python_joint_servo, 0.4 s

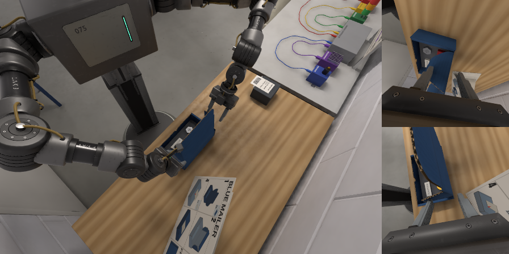R joints 97 8 -125 80 -30 28 67, 549 14 182, -16 48 -86, 96 29 -2, 58. L joints 92 60 -113 118 -42 0 75, 465 261 182, 16 -48 -86, 94 34 -2, 58. Torso joints 879. Base. Camera 776 -47 927, -38 22 -90, 53 85 -2
right.servo_j([1.697, 0.137, -2.181, 1.394, -0.519, 0.495, 1.163])
right.gripper.move(0.058)
left.servo_j([1.605, 1.041, -1.970, 2.067, -0.725, -0.006, 1.309])
left.gripper.move(0.058)
torso.move(0.879)
base.move(0.000, 0.000, 0.000)

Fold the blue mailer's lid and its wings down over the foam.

right.servo_j([1.722, 0.107, -2.198, 1.384, -0.479, 0.517, 0.836])
right.gripper.move(0.040)
left.servo_j([1.629, 1.008, -1.960, 2.062, -0.730, -0.006, 0.972])
left.gripper.move(0.040)
torso.move(0.875)
